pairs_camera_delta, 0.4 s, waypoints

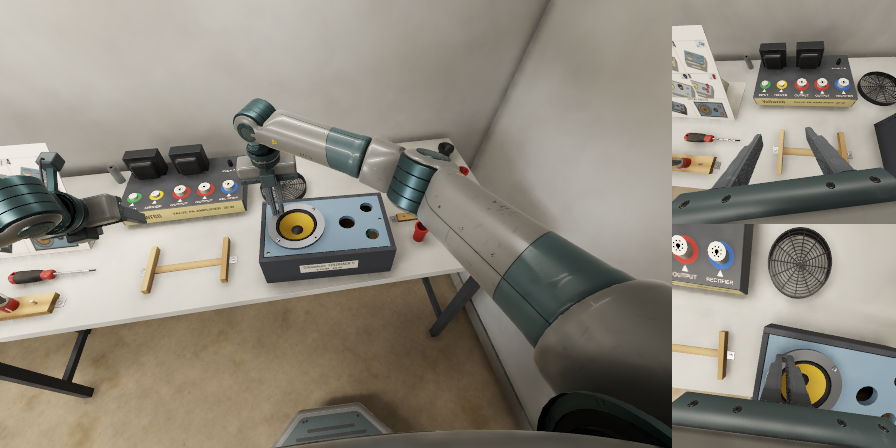R -155 -40 781, 0 62 78, 99 -12 9, 8. L -481 -1 651, -20 8 98, 94 -27 22, 78. Base. Camera 724, 0 -62 -79

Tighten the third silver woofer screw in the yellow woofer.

R: position x=-2 y=-2 z=+1 rotation rx=+0.4 ry=+39.0 rz=+49.5 grip=-7 | L: position x=+0 y=+0 z=+0 | base forward=+0 left=+0 turn_left=+0.0
